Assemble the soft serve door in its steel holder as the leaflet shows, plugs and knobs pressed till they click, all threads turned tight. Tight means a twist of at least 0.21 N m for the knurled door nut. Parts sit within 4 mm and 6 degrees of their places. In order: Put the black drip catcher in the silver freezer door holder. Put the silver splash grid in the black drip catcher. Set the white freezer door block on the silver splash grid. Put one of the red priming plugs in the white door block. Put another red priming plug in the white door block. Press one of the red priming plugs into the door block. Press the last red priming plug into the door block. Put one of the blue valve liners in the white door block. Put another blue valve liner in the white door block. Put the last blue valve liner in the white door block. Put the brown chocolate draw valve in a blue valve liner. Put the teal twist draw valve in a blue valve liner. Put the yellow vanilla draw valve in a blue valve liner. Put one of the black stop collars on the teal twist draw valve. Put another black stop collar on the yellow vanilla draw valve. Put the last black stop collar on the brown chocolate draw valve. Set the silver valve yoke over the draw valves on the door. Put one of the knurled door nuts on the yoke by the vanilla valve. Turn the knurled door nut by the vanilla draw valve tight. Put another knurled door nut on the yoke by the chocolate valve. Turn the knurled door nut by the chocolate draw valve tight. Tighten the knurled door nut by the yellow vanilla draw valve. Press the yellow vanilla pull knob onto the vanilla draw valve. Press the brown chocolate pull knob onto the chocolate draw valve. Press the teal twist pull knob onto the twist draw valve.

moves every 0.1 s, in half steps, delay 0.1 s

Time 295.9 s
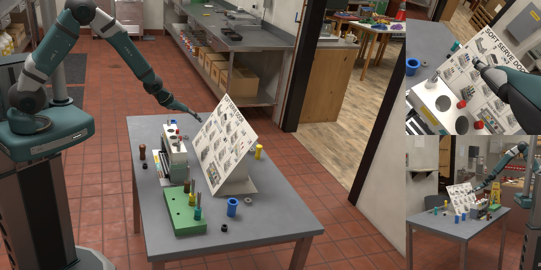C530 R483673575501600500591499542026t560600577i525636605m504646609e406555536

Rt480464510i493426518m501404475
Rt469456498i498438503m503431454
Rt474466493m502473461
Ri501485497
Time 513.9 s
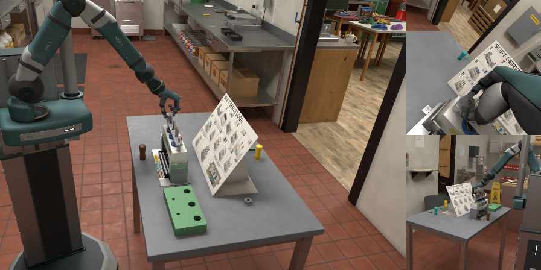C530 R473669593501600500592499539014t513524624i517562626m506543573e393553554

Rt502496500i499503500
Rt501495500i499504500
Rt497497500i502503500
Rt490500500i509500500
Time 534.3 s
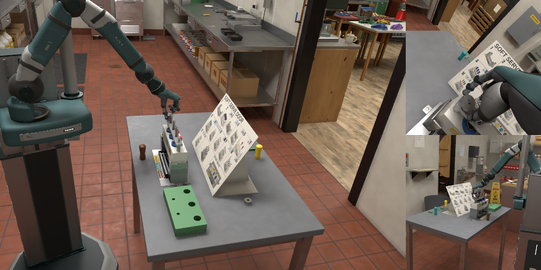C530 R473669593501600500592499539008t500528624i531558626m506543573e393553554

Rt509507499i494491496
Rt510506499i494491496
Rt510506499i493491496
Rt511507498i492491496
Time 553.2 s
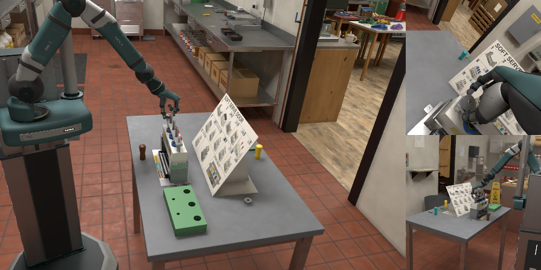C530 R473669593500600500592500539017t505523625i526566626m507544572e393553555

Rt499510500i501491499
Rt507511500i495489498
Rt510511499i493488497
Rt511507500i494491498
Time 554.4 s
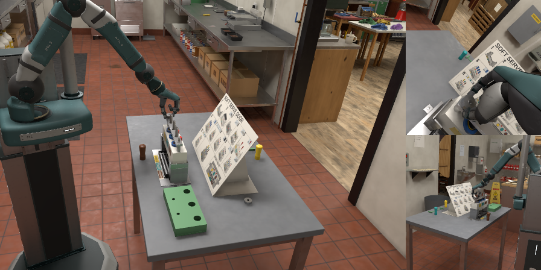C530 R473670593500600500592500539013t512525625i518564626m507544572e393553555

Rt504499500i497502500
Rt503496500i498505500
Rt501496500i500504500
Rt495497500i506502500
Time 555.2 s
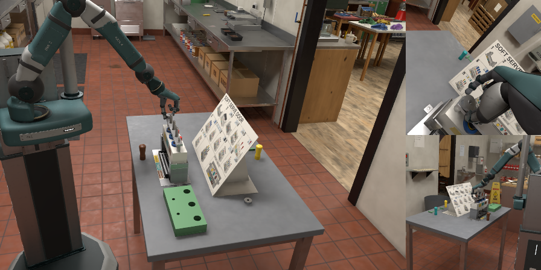C530 R473669593500600500592500539015t501524625i530565626m507544572e393553555

Rt504512500i496489498
Rt509512499i493488497
Rt510507499
Rt510507499i493491497
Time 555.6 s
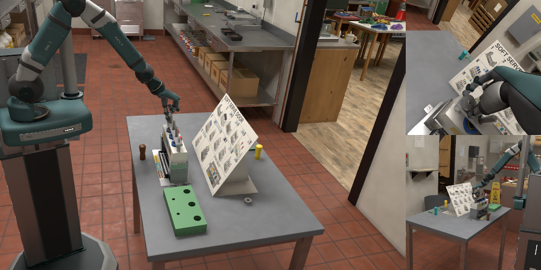C530 R473669593500600500592500539004t500532625i531558626m507544572e393553555

Rt511506499i493492497
Rt511507498i492492496
Rt513508498i493492496
Rt513509498i493492496
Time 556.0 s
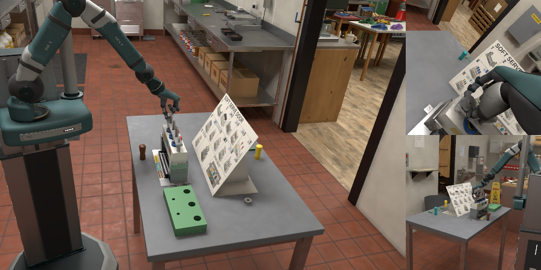C530 R473669593500600500592500539009t503529625i526560626m507544572e393553555

Rt513510497i493491496
Rt513511497i494490496
Rt512512497i496489497
Rt507499500i497501500
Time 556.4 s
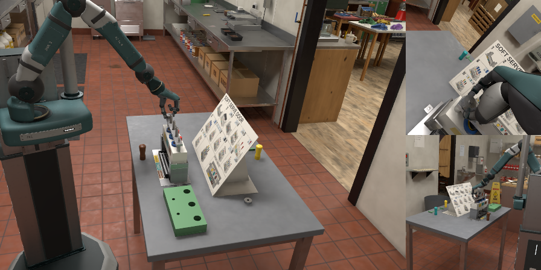C530 R473670593500600500592500540013t510526624i517564626m507544572e393553555

Rt506496500i498504500
Rt505496500i499504500
Rt498497500i502503500
Rt490500500i510500500
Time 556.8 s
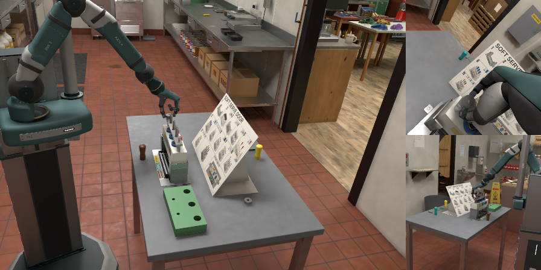C530 R473669593500600500592500539019t517522625i515568626m507544572e393553555

Rt483505500i515495500
Rt484508500i515492500
Rt492509500i508492499
Rt502511500i499490499
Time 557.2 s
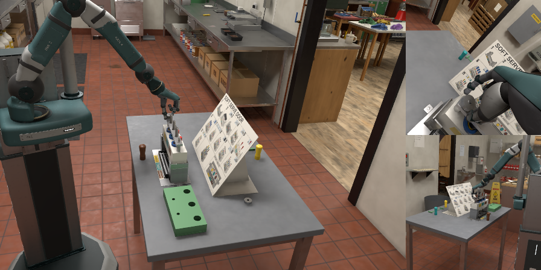C530 R473669593500600500592500539012t498526625i532563626m507544572e393553555

Rt508512499i493488497
Rt509511499i493488497
Rt510506500i494491497
Ri494492497
Rt510506499i493492496
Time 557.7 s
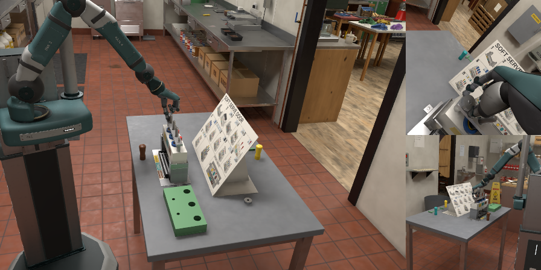C530 R473669593500600500592500539004t501532625i530558626m507544572e393553555

Rt511507498i493492496
Rt513507498i493492496
Rt514507499i494492497
R500500496t514508499i494491497
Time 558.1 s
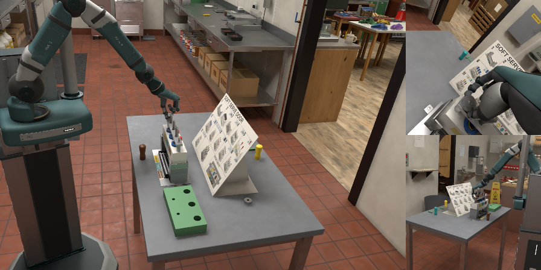C530 R473670594500600500592500540007t502530624i525560626m507544572e393553555

Rt514509499i495491497
Rt514510498
Rt508496500i498503499
Rt506494500i499505499
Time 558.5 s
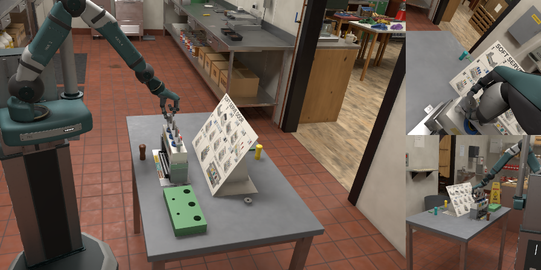C530 R473669594500600500592500540012t505527624i519563626m507544572e393553555

Rt503495501i502504500
Rt495499500i506501500
Rt490503500i511497500
Rt488507500i512494500
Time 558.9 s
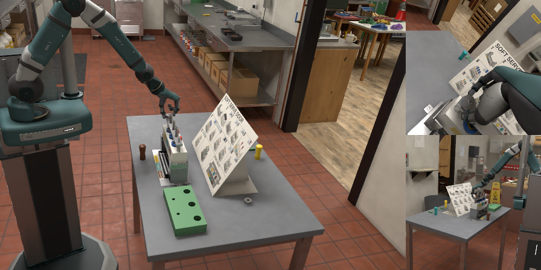C530 R473669593500600500592500539019t509521625i521568626m507544572e393553554

Rt492508500i508493500
Rt499509500i501491499
Rt506511500i494489498
Rt509512499i492488497
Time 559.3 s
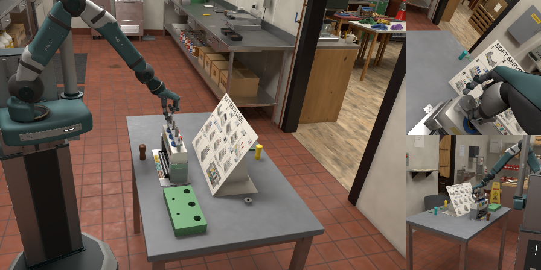C530 R473669593500600500592500539007t498530625i532560626m507544572e393553554

Rt510507500i494491498
hold
Ri495491497
Rt509507499i494491496
Rt510507499
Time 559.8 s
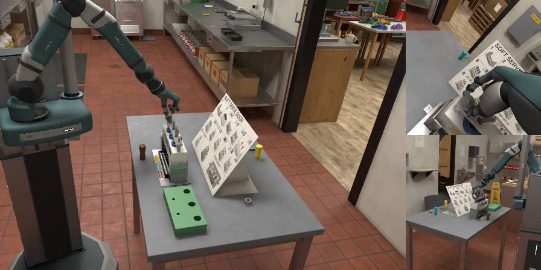C530 R473669593500600500592500539005t502531625i530559626m507544572e393553554

Ri494492497
Rt511508499
Rt511508499i495491497
Ri496491497
Rt502498500i499502499
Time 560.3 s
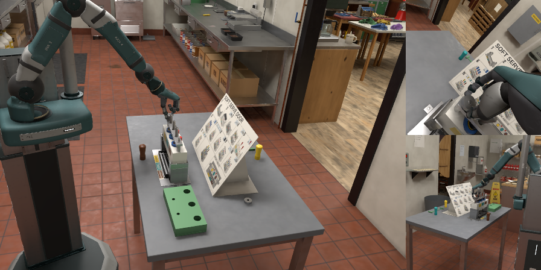C530 R473669593500600500592500540008t503529625i525561626m507544572e393553555

Rt500495500i501504499
Ri502504500
Rt498498500i504502500
Rt496501500i505499500
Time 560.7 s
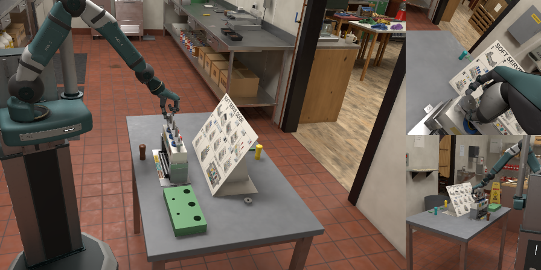C530 R473669593500600500592500539015t503525625i527565626m507544572e393553555

Rt494504500i505496500
Rt495505500i504496500
Rt500506500i501494500
Rt506509500i496491498
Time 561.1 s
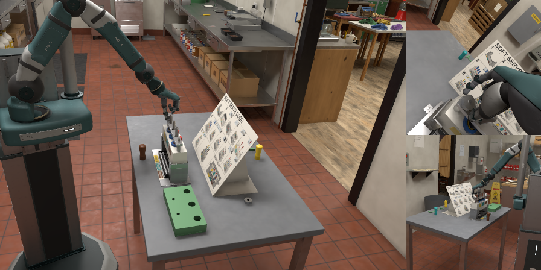C530 R473669593500600500592500539009t497528625i533561626m507544572e393553554

Rt510511499i493488497
Rt511507500i493490497
Rt510506500
Ri494491497
hold
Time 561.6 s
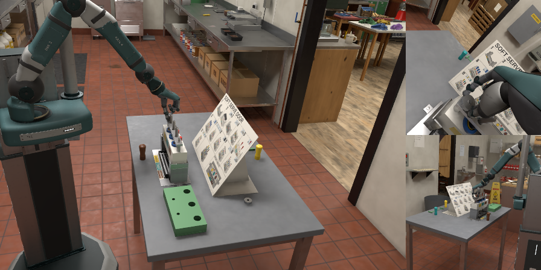C530 R473669593500600500592500539005t502531625i530558626m507544572e393553554

Ri495491497
Ri495491497
Rt509507500
Ri495491497
hold
Rt507510498i495490496
Rt504505499i498494497
Rt499499500i502501499
Rt498496500i504503500
Rt500495500i500505500
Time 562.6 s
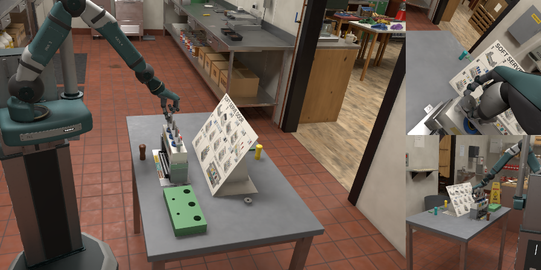C530 R473669593500600500592500539007t500530625i530560625m507544572e393553555

Rt506493500i494506500
Rt512493500i489506500
Rt513495500i487505500
Rt499501500i501500500
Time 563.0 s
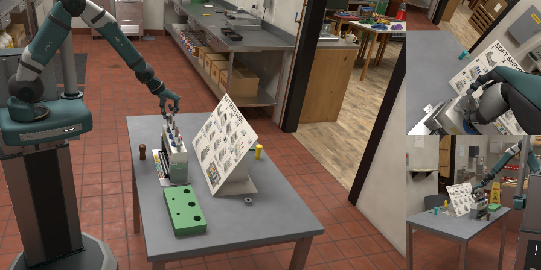C530 R473669593500600500592500539018t509522625i522567626m507544572e393553554

Rt502501500i497502500m500500502
Rt504501500i497503500m499500503
Rt506506500i494500500
Rt503508500i497496500
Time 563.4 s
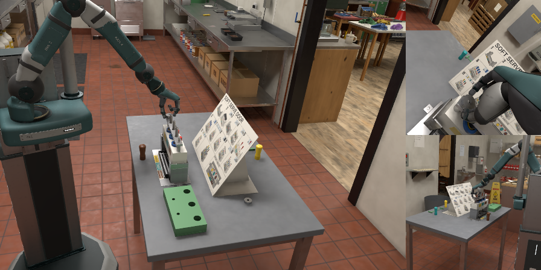C530 R473669593500600500592500539019t513523625i517570626m506543574e393553554

Rt501502500i498494500
Rt501501499i500494499
Rt501505499i500497499
Rt501510498i501495498m500500499
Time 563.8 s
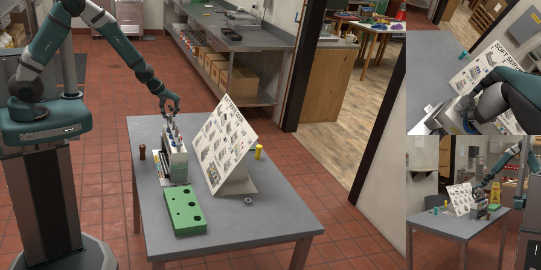C530 R473669593500600500592500539015t514524625i515566626m506543574e393553554

Rt502514497i501492498m500500497
Rt502515496i502489497
Rm500500497
Rt502513497i501489497m500500497
Rm500500497
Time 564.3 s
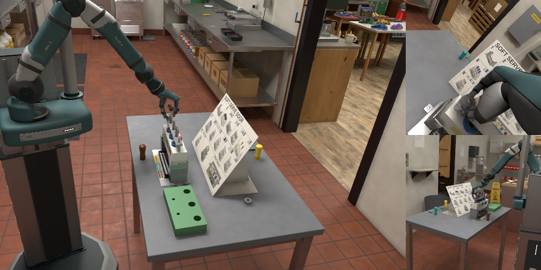C530 R473669593500600500592500539013t514527624i516565625m506544571e393553554

Rm500500497
hold
Rm500500497
hold
Rm500500497
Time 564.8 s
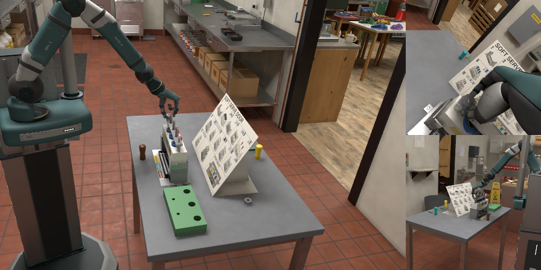C530 R473669593500600500592500539013t514526625i515565625m506544567e393553554

hold
Rm500501498
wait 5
Rt501509498i501492498m500500501
Rt500498500i500502500m500500502
Rt499495500i501505500m500500503
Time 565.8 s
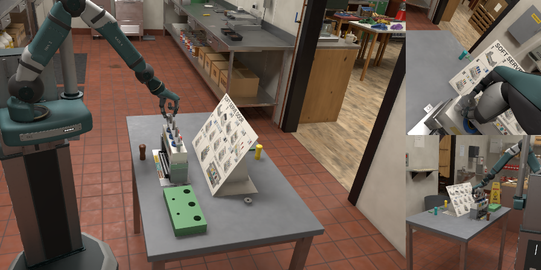C530 R473669593500600500592500539014t514526625i515565625m506545563e393553554

Rt495497500i506504500
Rt488501500i511499500m500500502
Rt484506500i514494500m500500502
Rt487508500i512492500
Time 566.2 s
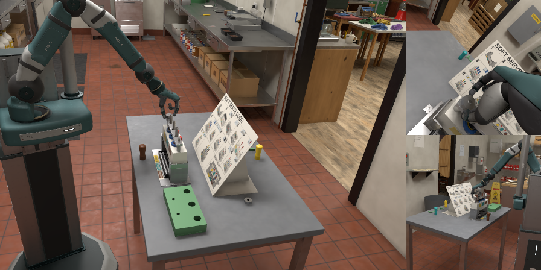C530 R473669593500600500592500539020t508523625i521569625m506545566e393553554

Rt496510500i505492500m500500502
Rt505512499i497490498
Rt510513499i493488497
Rt511507500i494491497
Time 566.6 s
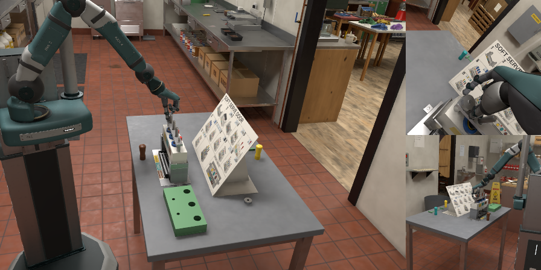C530 R473669593500600500592500539004t498533625i531559625m506545569e393553554

Ri494492497m500500501
Rt511505500i494492497
Rt511506499i493492497
Rt512507498i493493496
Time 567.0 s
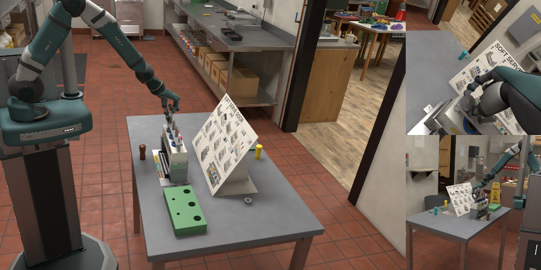C530 R473669593500600500592500539005t500532625i528560625m506544570e393553554

Rt514507498i493493496
Rt515508498i494492497
Rt514509498i494491497
Rt514511498
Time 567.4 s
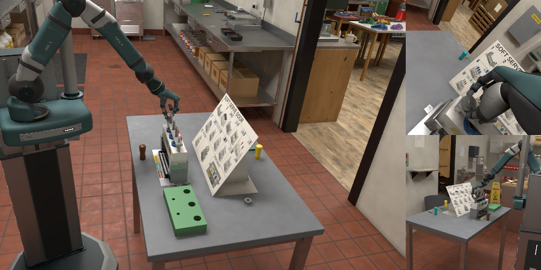C530 R473669593500600500592500540011t504529624i521563625m506545570e393553555

Rt509498501i497501500
Rt508495500i499504500
Rt507494500i499506500
Rt500497500i503504500
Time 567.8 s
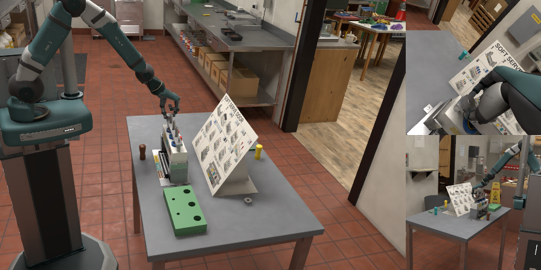C530 R473669593500600500592500540016t511524625i516566625m506545570e393553554

Rt491500500i509500500
Rt485505500i513495500
Rt485509500i513492500
Rt492509500i507492500
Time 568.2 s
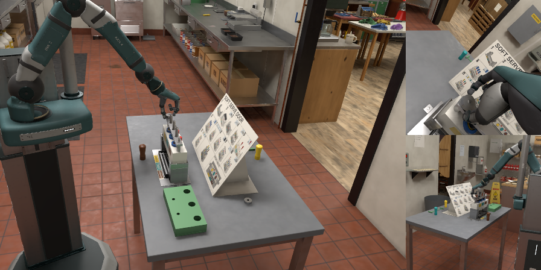C530 R473669593500600500592500539018t505523625i525568625m506545570e393553554

Rt502510500i500491499
Rt508512499i494489497
Rt510512499i493489496
Rt510507500i494491497
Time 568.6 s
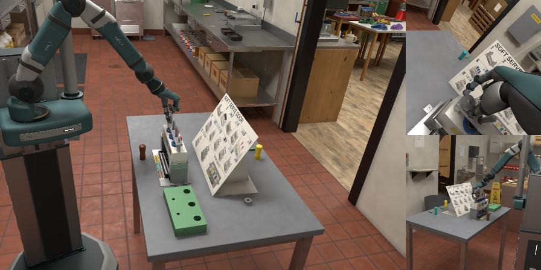C530 R473669593500600500592500539004t499533625i530559625m506545570e393553554

Rt511505500i495492497
Rt511506499i494492497
Rt512506499i493492497
Rt513507498i493493496
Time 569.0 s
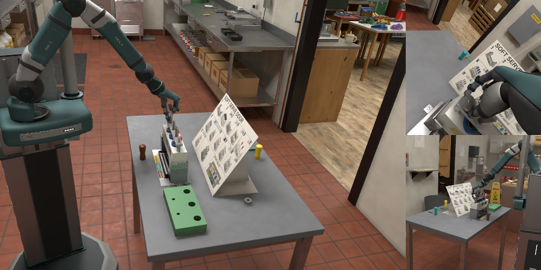C530 R473669593500600500592500539006t500532624i527560625m506545570e393553554

Rt515507498i494492496
Rt515509498i494491497
Rt514510498i495491497
hold
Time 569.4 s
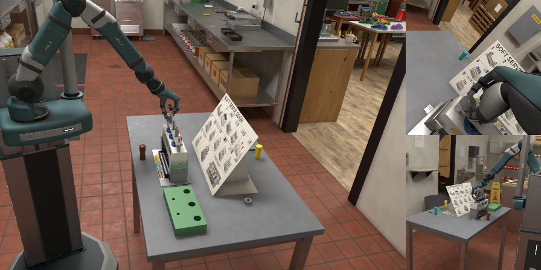C530 R473669593500600500592500540011t505528624i519564625m506545570e393553555

Rt508497501i497503500
Rt507494501i498506500
Rt505495500i500505500
Rt496498500i506502500
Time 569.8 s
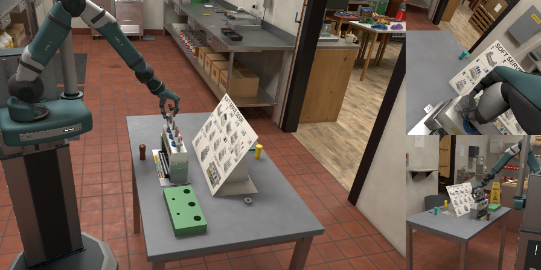C530 R473669593500600500592500539018t512523625i515568625m506545570e393553554

Rt488503500i513497500
Rt485507500i515493500
Rt489509500i510492500
Rt498510500i503492499
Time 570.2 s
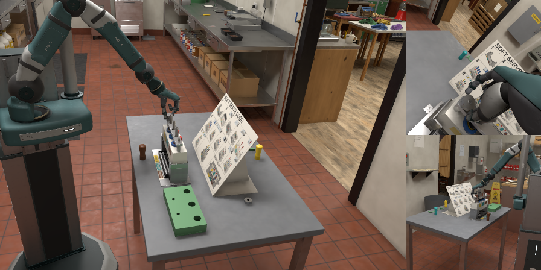C530 R473669593500600500592500539014t499526625i530565626m506545570e393553554

Rt506512500i496490498
Rt510512499i493488497
Rt511507500i494491498
hold
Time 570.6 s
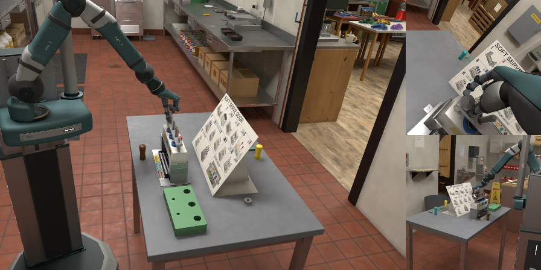C530 R473669593500600500592500539003t499534625i530559625m506545570e393553554

Rt511506499i494492496
Rt511506499i493493496
Rt513507498i493493496
Rt514507498i493492496
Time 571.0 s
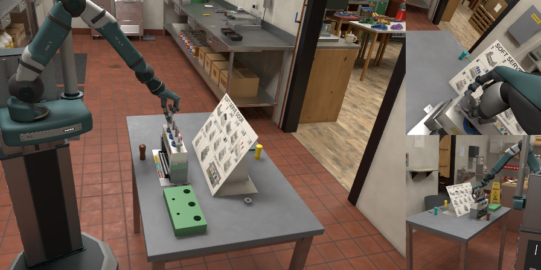C530 R473669593500600500592500539006t500532624i525561625m506545570e393553555

Rt515508498i493492497
Rt514510498
Rt514511498i496490497
Rt509498501i497502500
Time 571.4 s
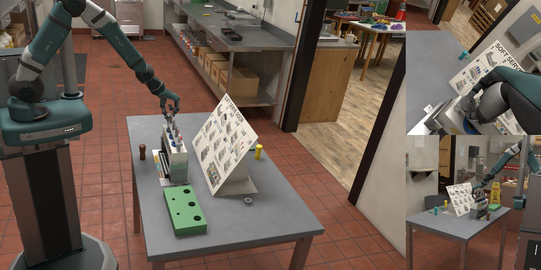C530 R473669593500600500592500540011t506528624i517564625m506545570e393553555

Rt507495500i498505500
Rt507494500i500506500
Rt499498500i504503500
Rt490501500i510499500
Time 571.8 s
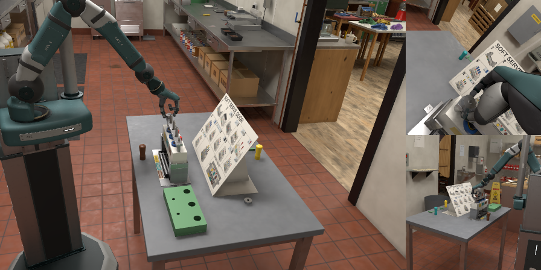C530 R473669593500600500592500539019t513523624i516569625m506545570e393553555

Rt485506500i514494500
Rt486508500i513492500
Rt494509500i506492500
Rt503511500i498490499
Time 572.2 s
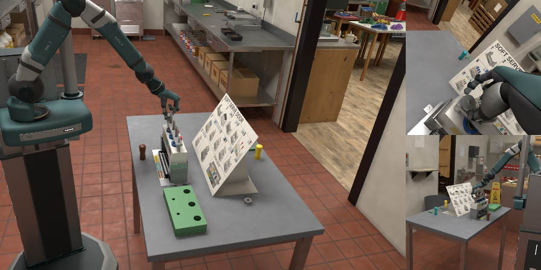C530 R473669593500600500592500539011t497528625i532563625m506545570e393553554

Rt509512499i493488497
Rt511508500
hold
Rt511506500i495492497
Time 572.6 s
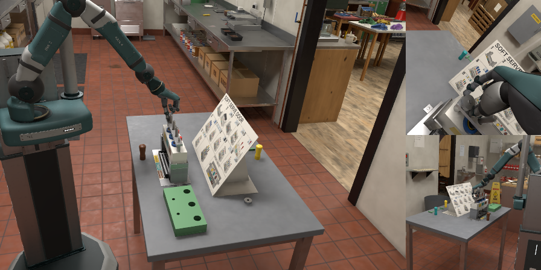C530 R473669593500600500592500539004t500533625i529559626m506545570e393553554

Rt511506499i494492496
Rt512506498i493492496
Rt513507498i493493496
Rt513508498i493492497
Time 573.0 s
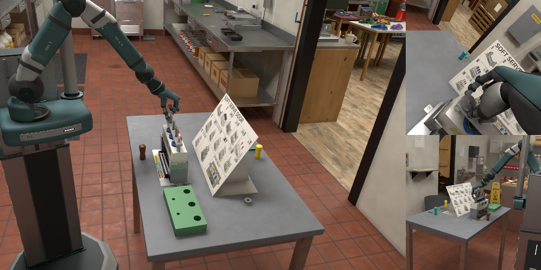C530 R473669593500600500592500539008t502530624i525561625m506545570e393553555

Rt514509498i494492497
Ri495491497
Rt509498501i496502500
Rt507496501i499504500
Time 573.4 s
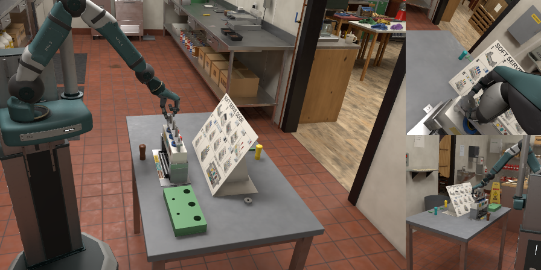C530 R473669593500600500592500540011t506528624i518564625m506545570e393553555

Rt506494500i500506500
Rt501497500i502504500
Rt493500500i507501500
Rt488504500i512496500
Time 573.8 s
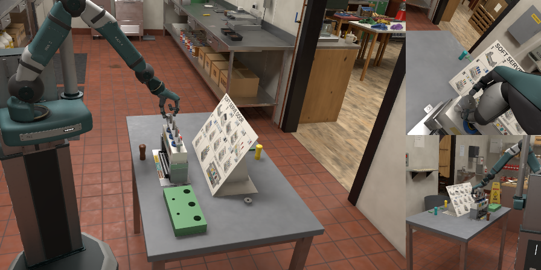C530 R473669593500600500592500539020t511522625i518570625m506545570e393553555

Rt486508500i513492500
Rt492509500i508492500
Rt500510500i501491499
Rt507512500i494489498
